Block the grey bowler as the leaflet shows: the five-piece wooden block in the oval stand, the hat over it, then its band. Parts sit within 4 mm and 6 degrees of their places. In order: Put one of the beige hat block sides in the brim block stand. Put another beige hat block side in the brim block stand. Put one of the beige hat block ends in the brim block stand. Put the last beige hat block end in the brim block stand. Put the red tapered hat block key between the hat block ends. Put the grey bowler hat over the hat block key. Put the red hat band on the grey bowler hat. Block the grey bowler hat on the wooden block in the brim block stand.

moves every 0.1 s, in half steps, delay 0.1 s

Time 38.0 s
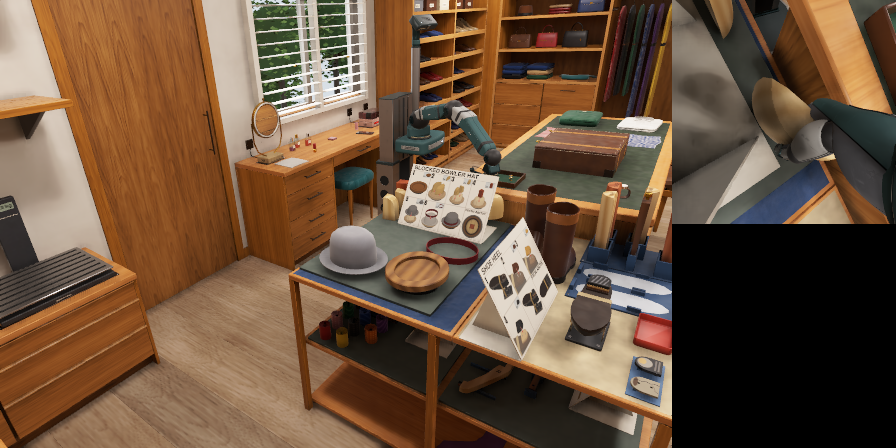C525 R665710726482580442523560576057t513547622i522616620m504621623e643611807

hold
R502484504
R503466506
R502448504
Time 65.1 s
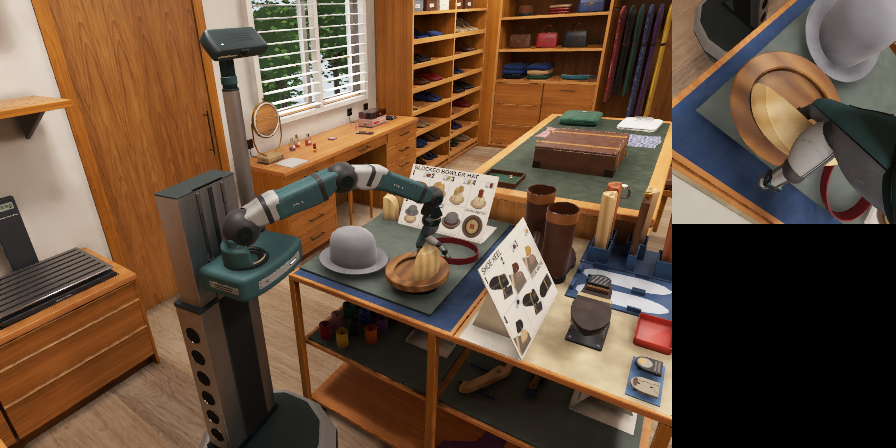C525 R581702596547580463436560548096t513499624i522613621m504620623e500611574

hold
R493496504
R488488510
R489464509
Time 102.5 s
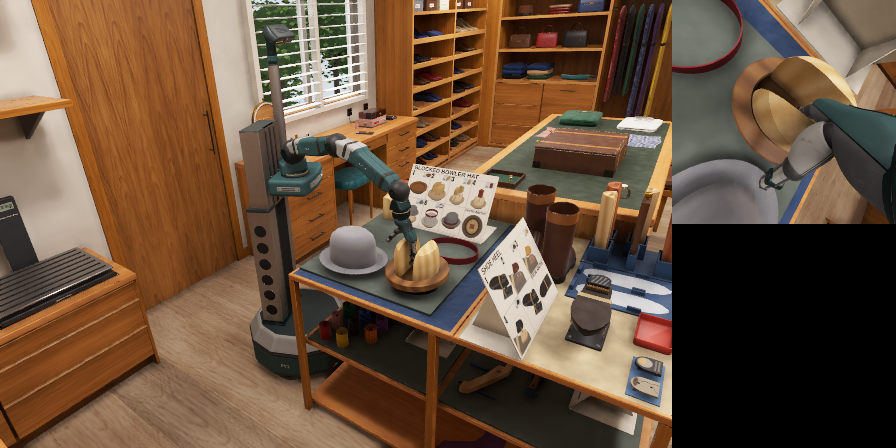C525 R550700621460586533564552443096t512500625i523614621m506622623e497614683

R507500496i499506496m499498500
R515494490501500501500i497506496
R515474490i496506496
R508450494t501504500i499501500
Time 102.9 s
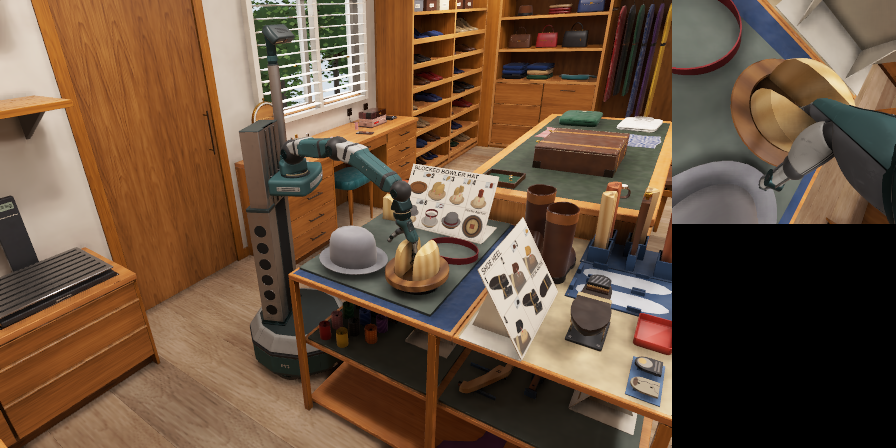C525 R552700620459585533564552444096t512500625i522617619m504621623e498618683

R503424500t502505500i501498501
R500408500
R500400500t502502499i501498501
R499402507501498501500t501502499
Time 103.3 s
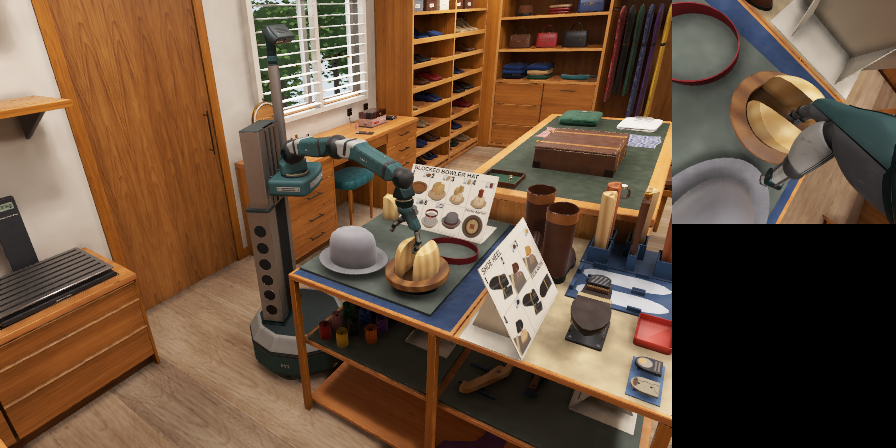C525 R553685619459585533564552444096t513504625i522616620m504621623e497615684

R495424534500484503500
R490450565500468503500t501503500
R486478594499456504500
R480500608499448504500
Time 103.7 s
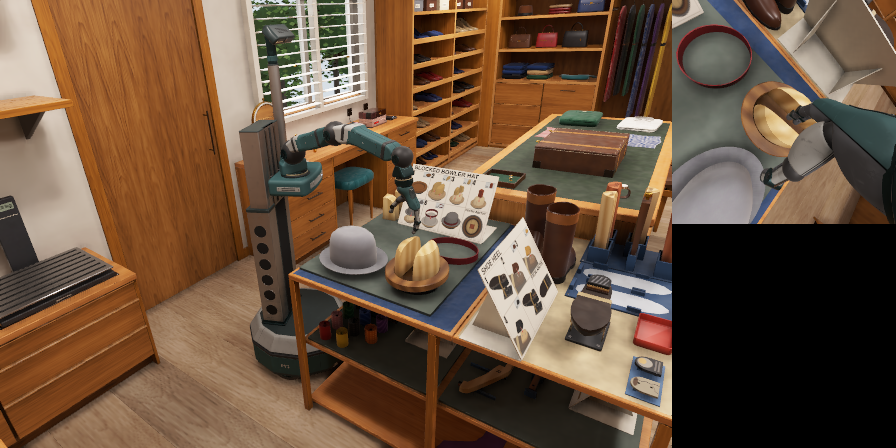C525 R552669626455585528570553452096t514506624i522615620m504621623e496599689

R480510614499444504500
R480510614499444504500
R482510615499444504500
R481510617499444504500
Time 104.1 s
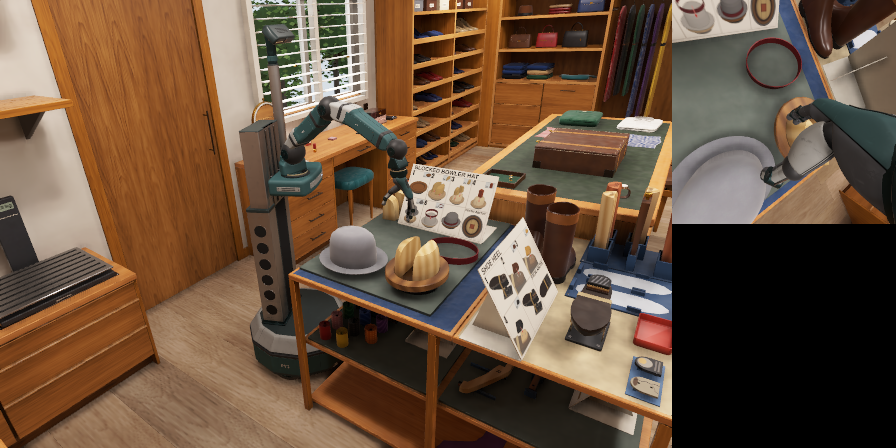C525 R548669646446584509581554478095t515508624i522615620m504621623e491579704

R479510615499444504500
R479510615500444506500
R483512614500444506500
R488512615499442504500
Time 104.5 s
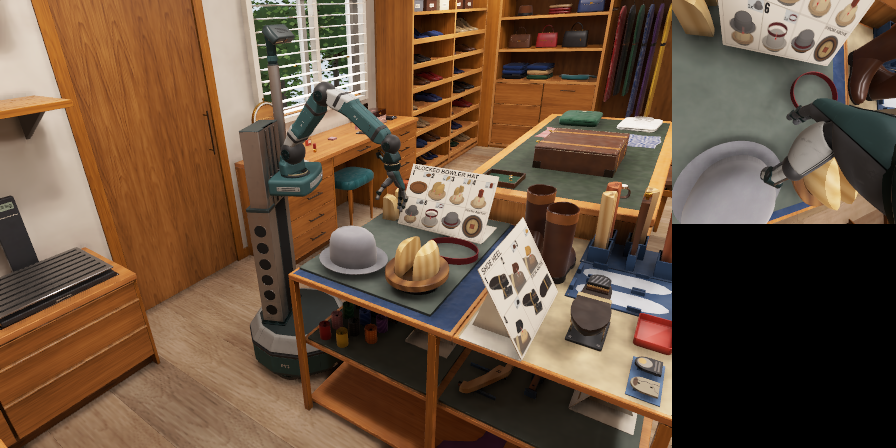C525 R543671672446583482581556516095t515508624i522615620m504621623e487567718

R492510613500440503500
R495510610500440503500
R497512608500440503500
R501512603500440503500
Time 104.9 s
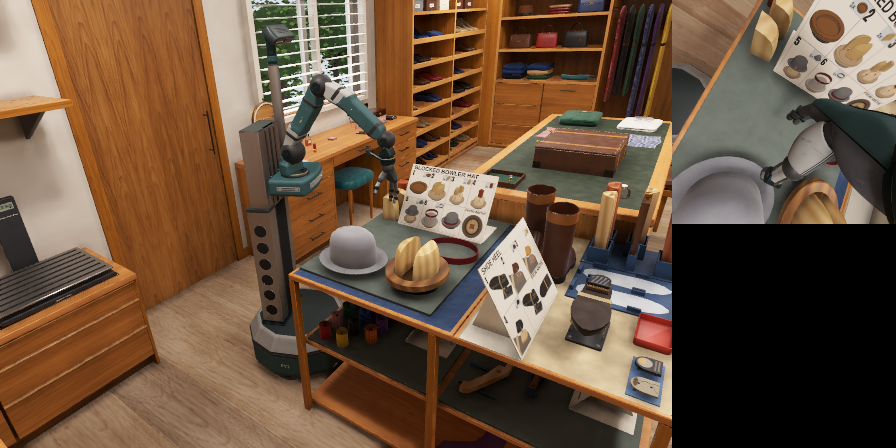C525 R542674695458581460565558549095t515508624i522615620m504621623e483561730

R507512600500442503500
R511512599500440503500
R515512594500440503500
R519510590500440503500
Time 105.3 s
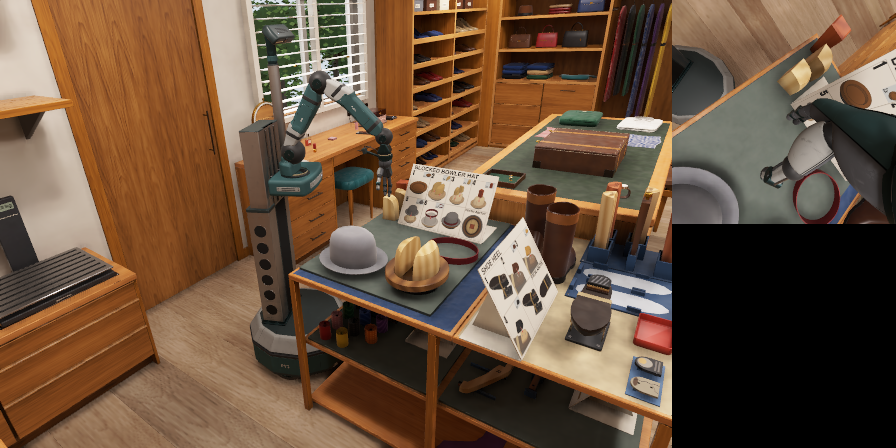C525 R544676716478580445537559572095t515508624i522615620m504621623e482559739

R522512587499440501500
R526512583499440501500
R529510580499440501500
R535510577499440501500
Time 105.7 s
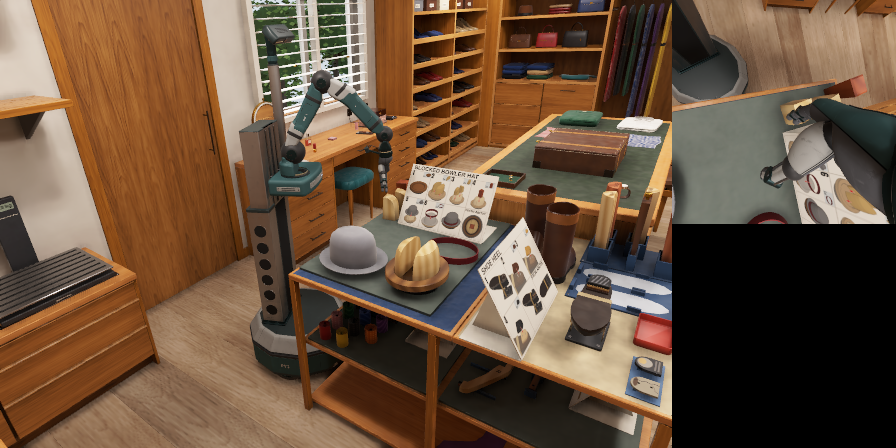C525 R549678734504580440501560580095t515508624i522615620m504621623e485560746

R539510573499440501500
R541510570499440501500
R541512570499440501500
R543510568499440501500
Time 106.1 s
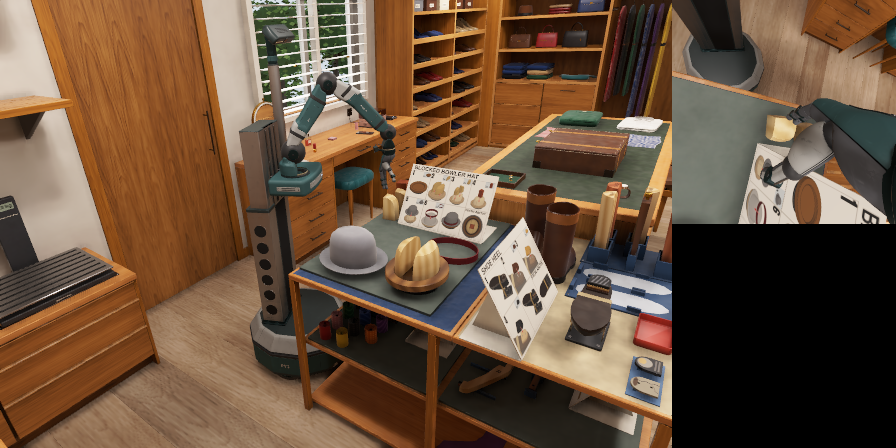C525 R558680750528579446465561572095t515508624i522615620m504621623e490563752

R544510567500440500500
R543510565500442500500
R540510560500446500500
R534508551500452500500
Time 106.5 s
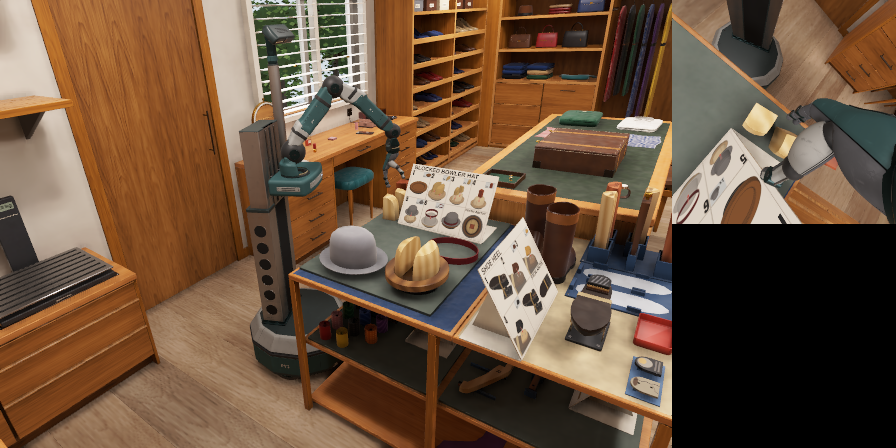C525 R569683766548580463437561549095t515508624i522615620m504621623e496568759

R527506539500462500500
R518502525500476500500
R509502514500488500500
R503500503
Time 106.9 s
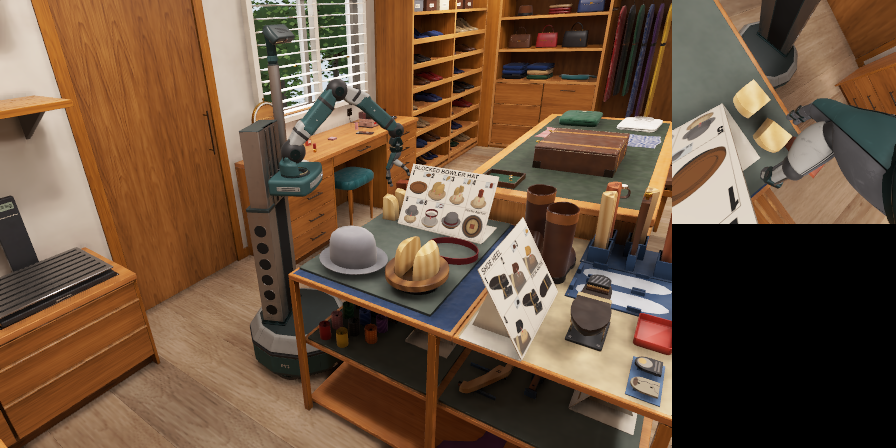C525 R575684775556580478426560529095t515508624i522615620m504621623e500572763

hold
hold
hold
R500500500
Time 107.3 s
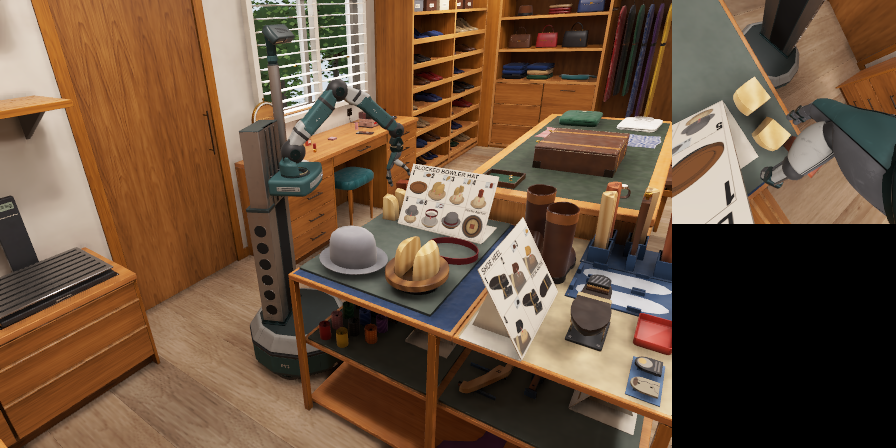C525 R575684775556580479425560528095t515508624i522615620m504621623e500572763

Rt500503500i502510494m500514493
Rt500504500i502509495
Ri502509494m500513493
Ri501508494m500507496
Rt500502500i501507495m500505498
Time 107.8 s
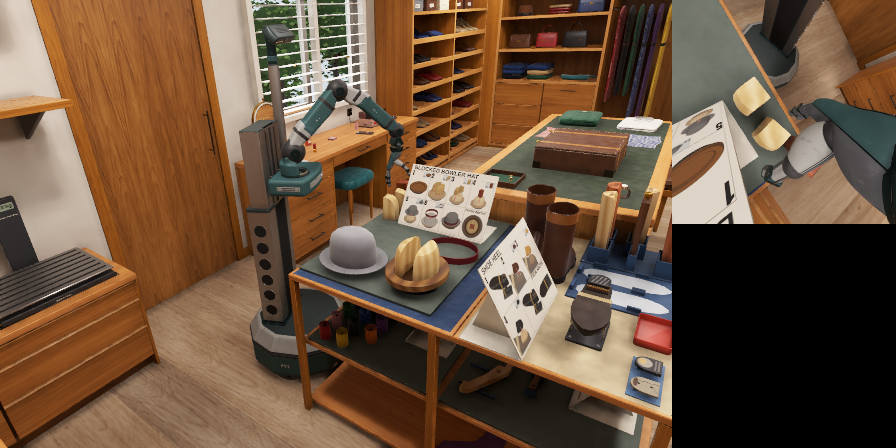C525 R575684775556580479425560528096t515511624i524624615m504634616e500572763

Ri501510493m500504499
Rm500504498
Rm500504498
Ri500503497
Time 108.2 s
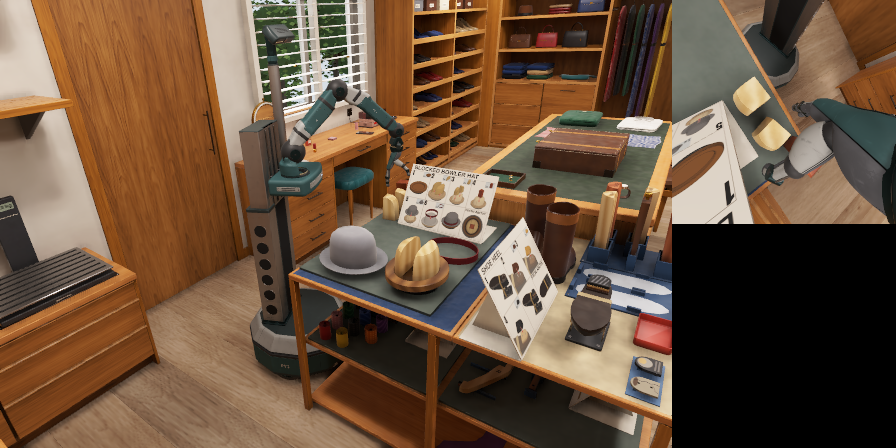C525 R575684775556580479425560528096t515513624i525633608m504640613e500572763

Rt500499500m500501499
Rt501498500
Rt502498500i501503497
hold
R501508499t501497500i501504496
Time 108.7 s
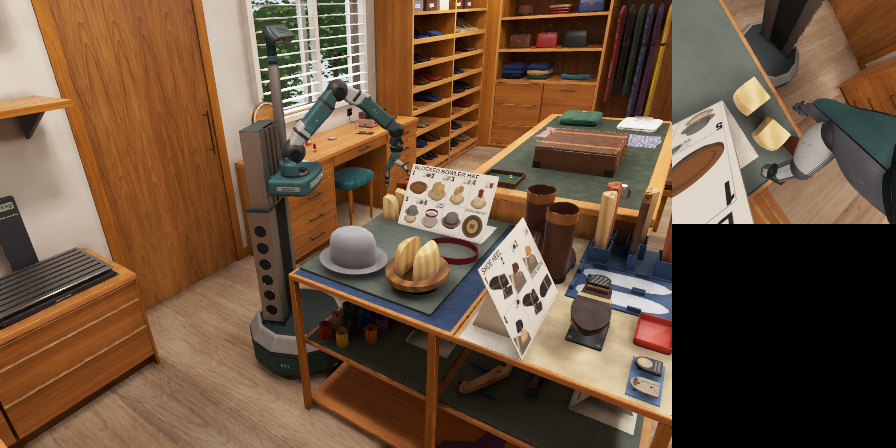C525 R575684775556580479425560528096t516511624i525634607m504642612e500572763

R504522498t501497500
R508542497t501497500
R513562495t501497500i500503497
R515574493t501497500
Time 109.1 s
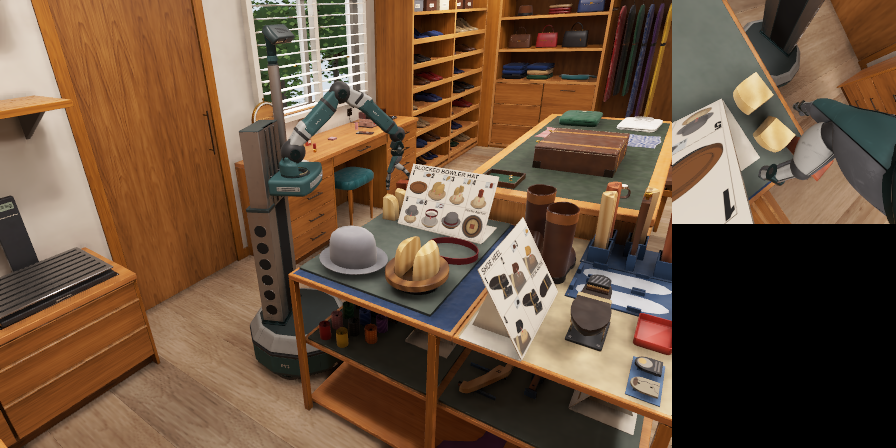C525 R577691775556580479425560528096t518508624i525635606m504642612e503574763

R517576494
R514568494t501498500
R510552495t501498500
R507536496t501498500
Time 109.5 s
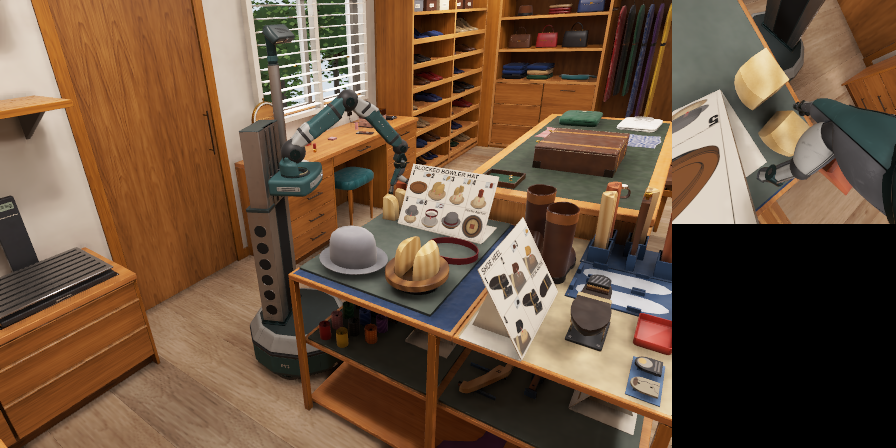C525 R580706773556580479425560528096t519505624i525636606m504642612e511584764

R506528497t501499500
R504520498t501499500
Rt501499500
Rt501499500
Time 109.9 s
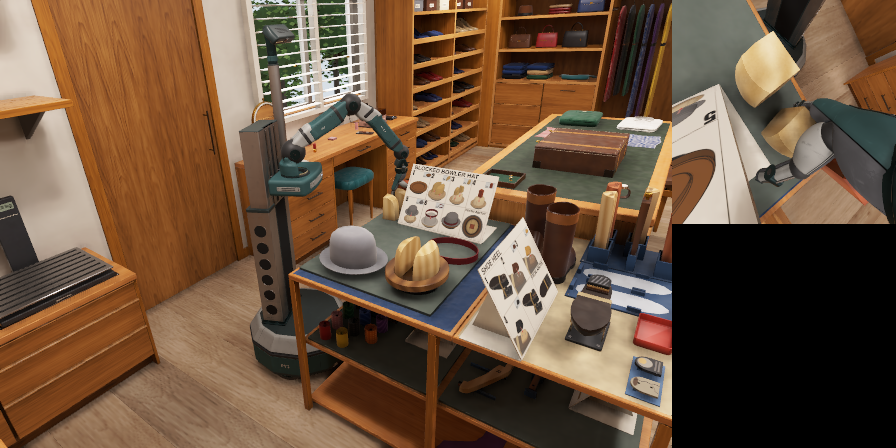C525 R581711773556580479425560528096t519503624i525636606m504642612e514589765

Rt501499500
Rt501499500
Rt501496500i499495505m500491506
Rt503506502
Rt504518503
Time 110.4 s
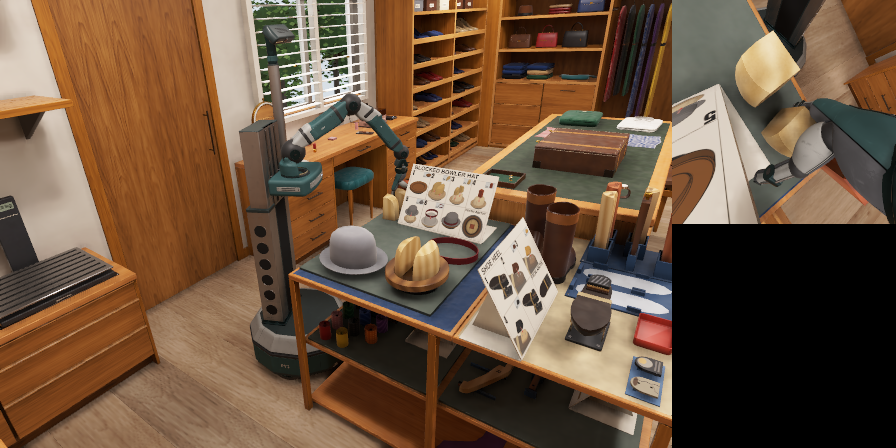C525 R581711773556580479425560528096t521500625i525633608m504638615e514589765

Rt503523502
Rt501524500
Rt499525498
Rt499524497
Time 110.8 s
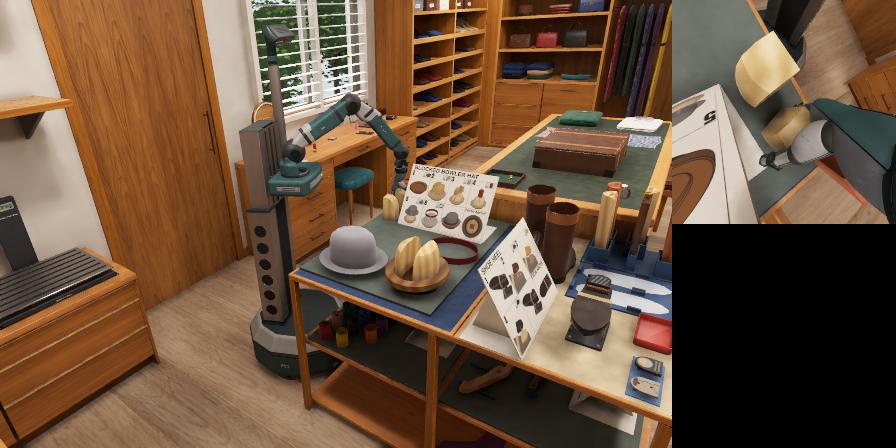C525 R581711773556580479425560528091t524525627i524629611m504633618e514589765

Rt496518497
Rt493513497
Rt489513495i500503497
Rt490517493i501504496
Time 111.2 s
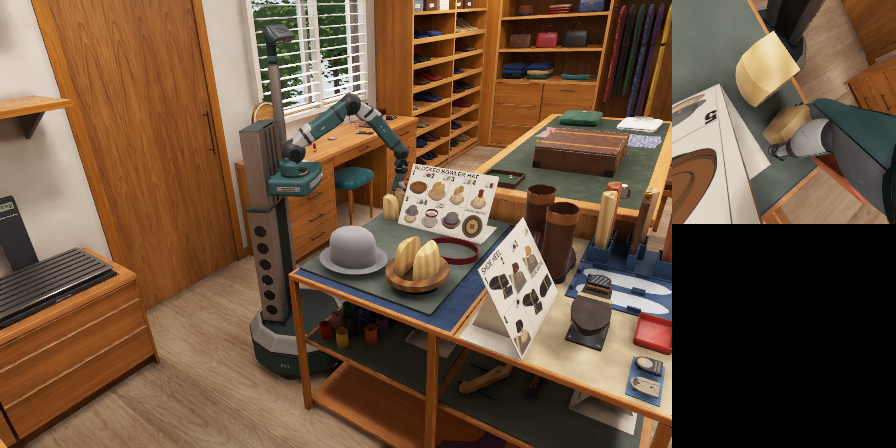C525 R581711773556580479425560528076t519541625i524630611m504634617e514588765

Rt495522490m500497502
Rt498523490i501504497m500494503
Ri501504497m499491505
Rt501521490i501504496m499489506
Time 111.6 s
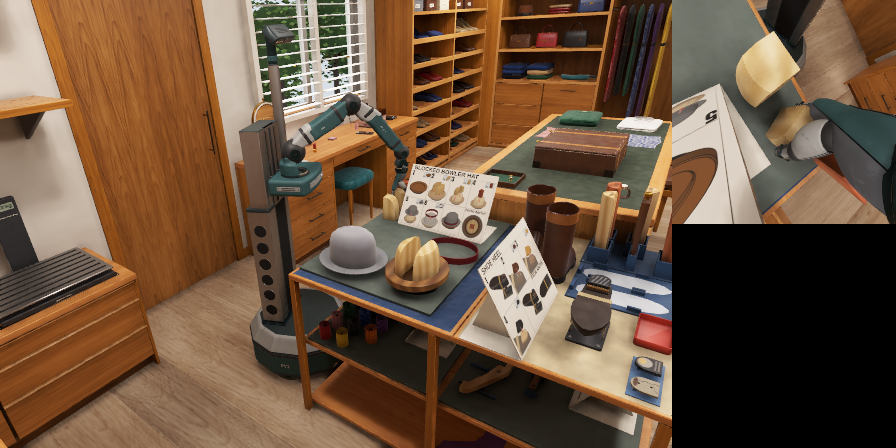C525 R581711773556580479425560528075t510545624i525633608m504637615e514588765

hold
hold
R499496501
R500484503
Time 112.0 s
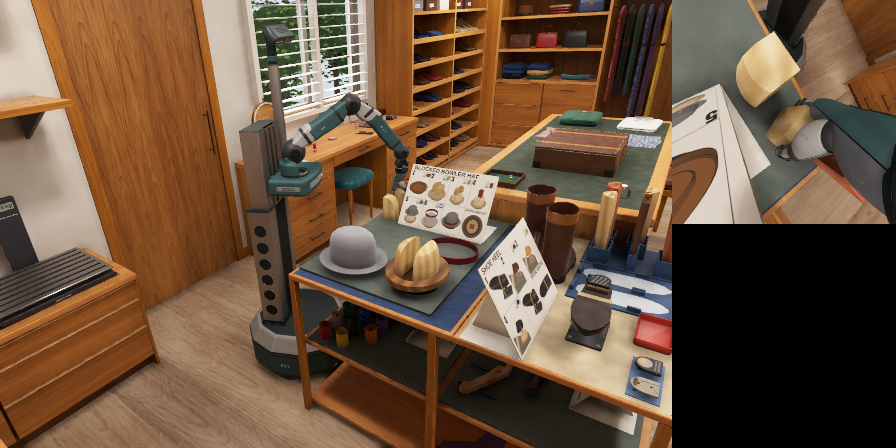C525 R581711773556580479425560528076t511545623i525636605m504637615e514588765

R501474501t505519491
R500472500
R499478499t506519491m501489506
R500488500t503518492
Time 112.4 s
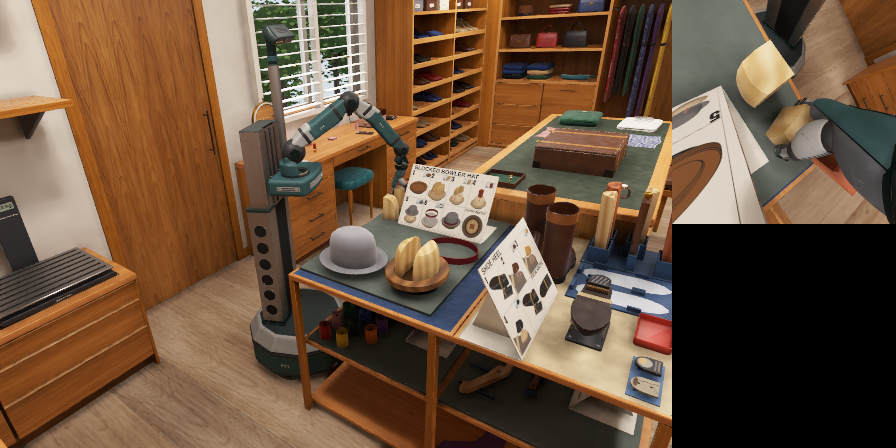C525 R581707773557580479425560528076t513546623i525637605m503637615e513586764

Rt501518491
Rt499519491m501489506
hold
R497490500
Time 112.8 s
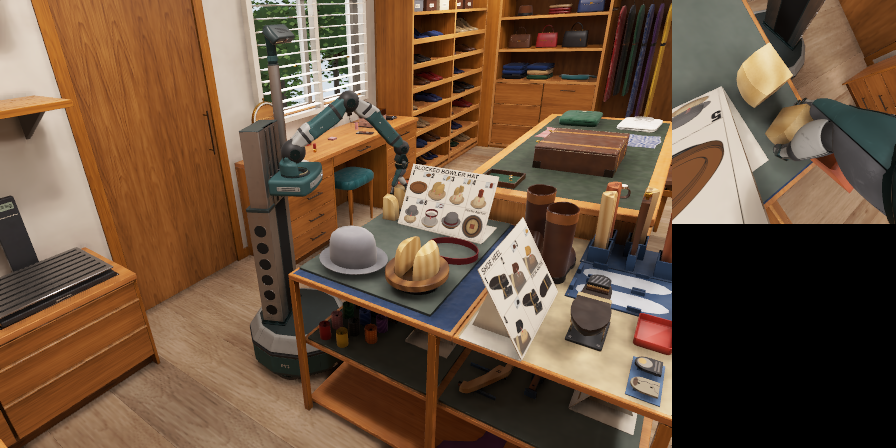C525 R581706773557580479425560528076t514546623i525637605m504636615e512585764

R496474502
R494452503
R494430503
R493414502
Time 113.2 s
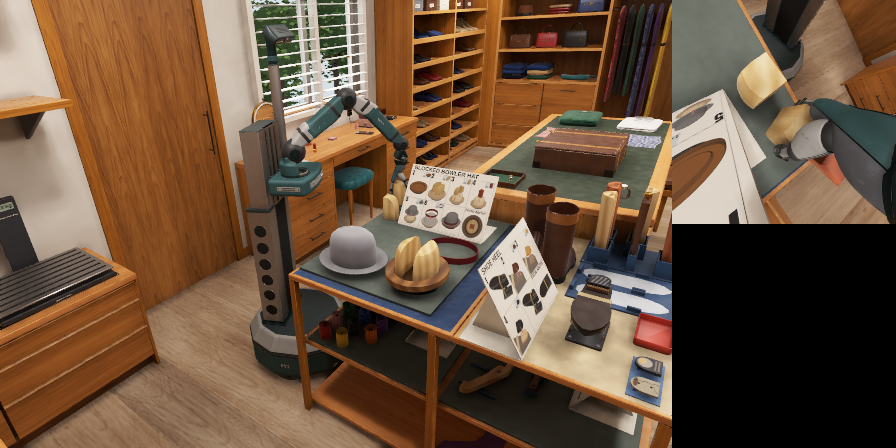C525 R580698774557580479425560528076t514545623i525637605m504637615e510582764

R496400502
R499394501
R501394501
R501400501
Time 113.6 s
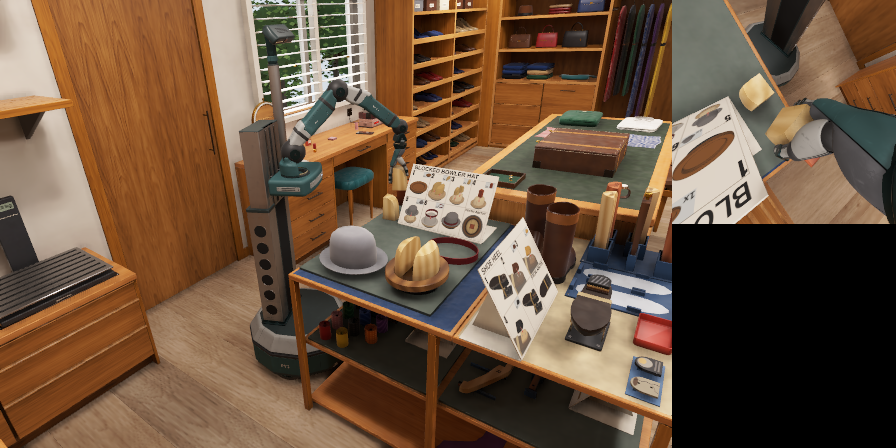C525 R580677774557580479426560528076t513545623i525637605m504637615e501572762

R500408500
R500426500
R501446499
R501470499
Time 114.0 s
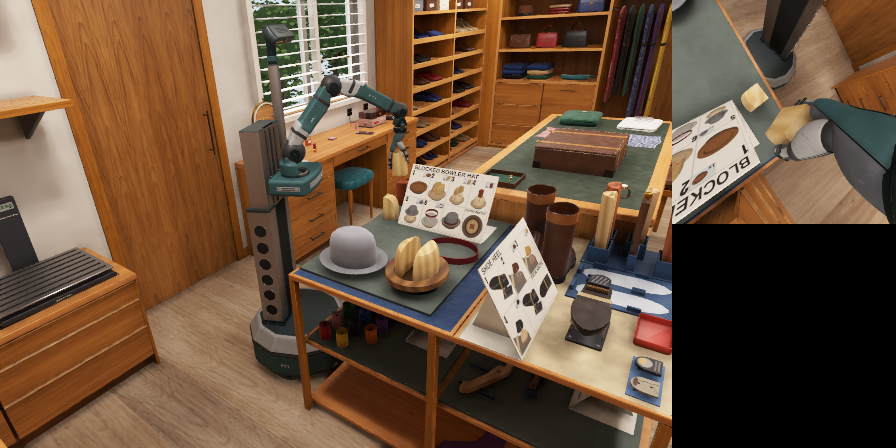C525 R580659774557580479426560528076t513545623i525637605m504636615e494566760

R500488500
R500496500
hold
hold
B499500498
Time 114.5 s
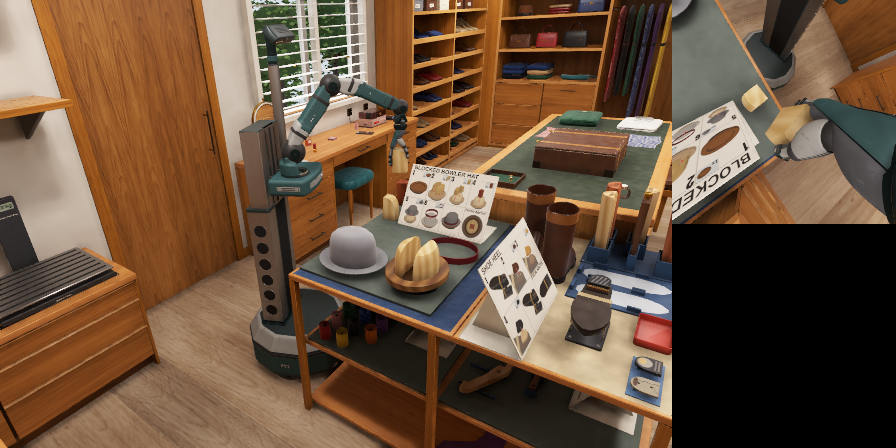C525 R580657774557580479425560528076t513545623i525637605m504636615e493566760

B498500493
B495500485
B492500477
B489500469
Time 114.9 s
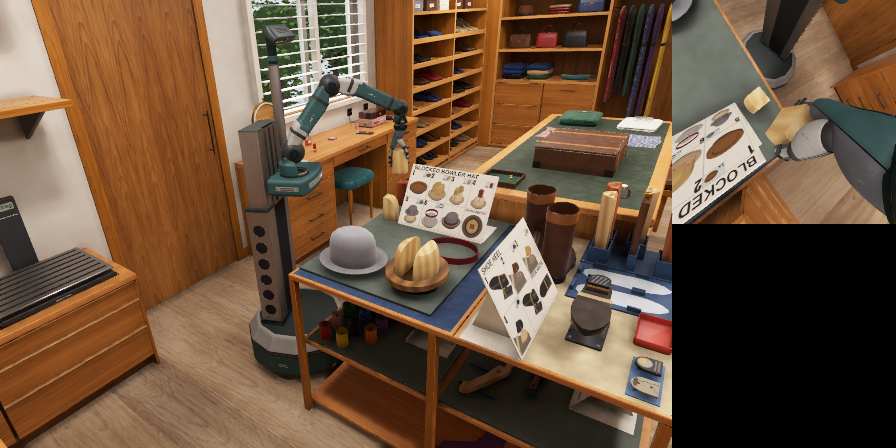C525 R580657771556580478426560530076t513545623i525637605m504636615e492566759

R499498499 B486500462
B483501454
R499498499 B481501448
B480501442
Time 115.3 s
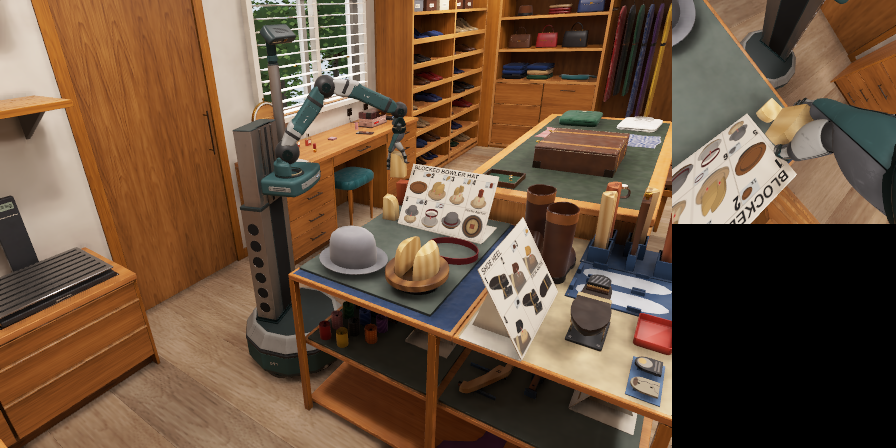C525 R575657756553580472430560538076t513545623i525637605m504636615e487566754

R499498499 B478501438
B475502432
B473502427
B473502424
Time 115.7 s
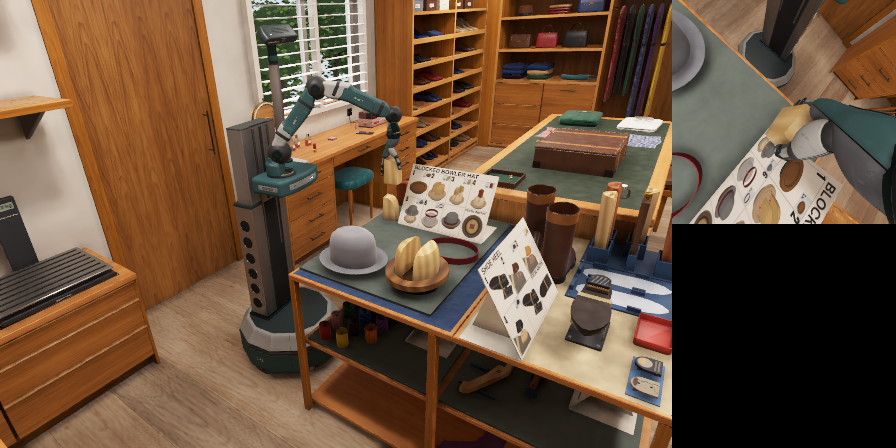C525 R563657729546580461439560552076t513545623i525637605m504636615e477566746

B472502422
B470502418
R497498500 B470502417
R497498500 B469503415
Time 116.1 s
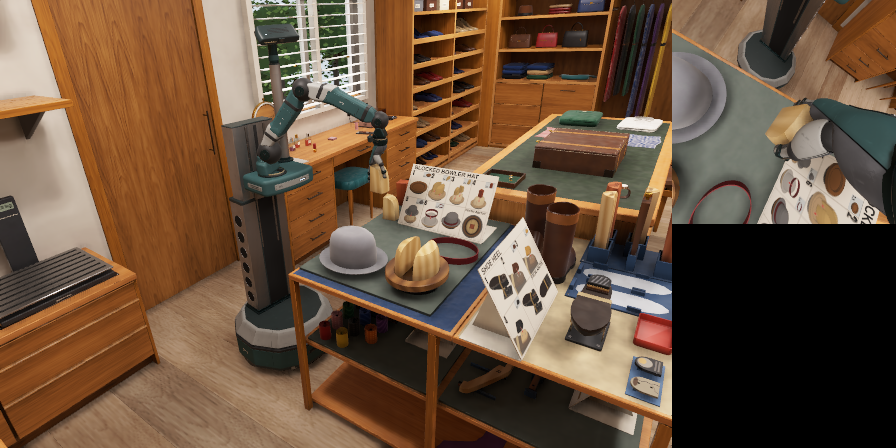C525 R542657703536580451453560565076t513545623i525637605m504636615e463566740

B469503415
B470503417
B471503419
B471503421
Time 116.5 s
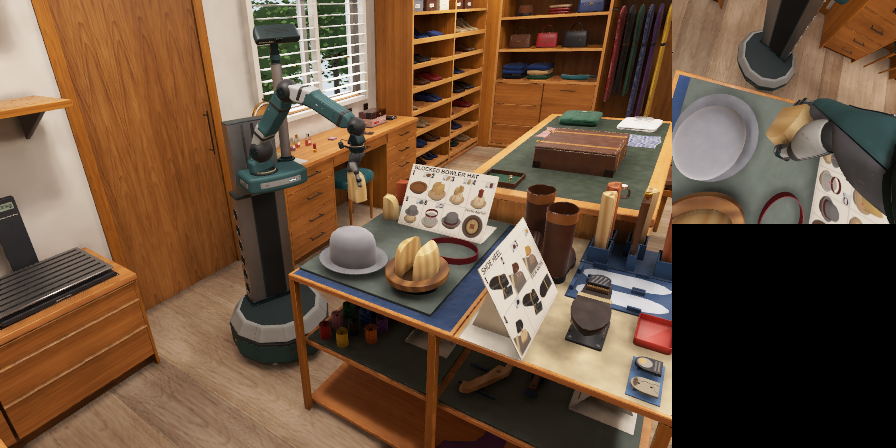C525 R513657681522580444471560574076t513545623i525637605m504636615e447566736

B472502424
B473502427
B474502430
B476502434
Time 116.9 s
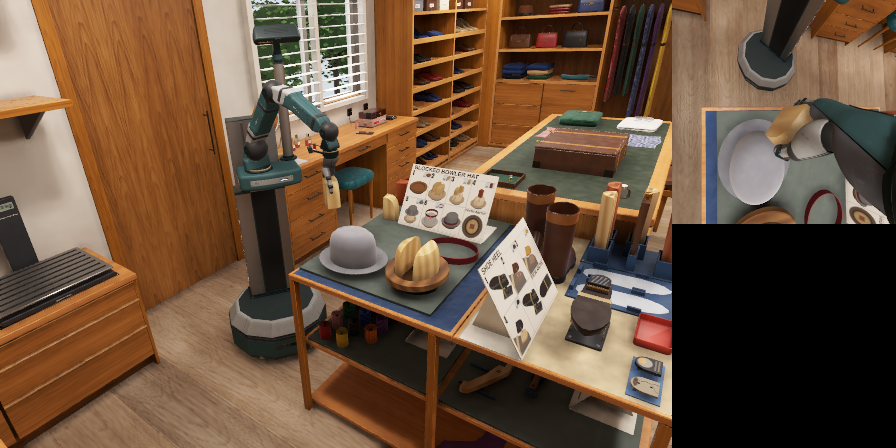C525 R484657668509580440489560579076t513545623i525637605m504636615e432566737

B479502441
B481502447
R503500500 B483501453
B485501460
